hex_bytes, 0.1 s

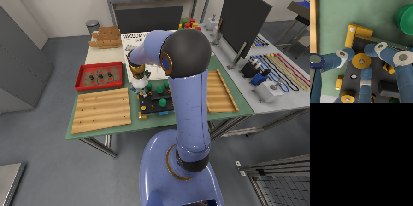R -80 575 439, 0 100 0, 100 0 -9, 25, tips 0 -20 146, 21 2 146, -13 17 146. Base. Head -9 57. Camera 635, 0 84 54, 100 0 0

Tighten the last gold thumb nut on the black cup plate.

8018037F78008017F7CEB8007EC80181880D8047EC809802800800800800800
